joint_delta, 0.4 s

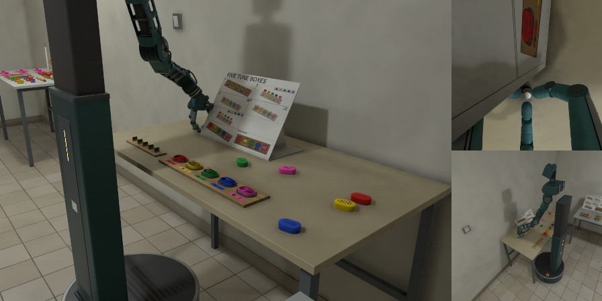R joints -32 18 49 -44 -55 -95, 452 158 13, 0 0 -100, -86 51 0, 22, tips 0 -19 136, 16 9 136, -17 10 136. Torso joints 837. Base. Camera -539 -1241 495, 60 73 -32, 77 -63 0

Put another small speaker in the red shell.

R500503488495506508499t500503500i498499500m502499500
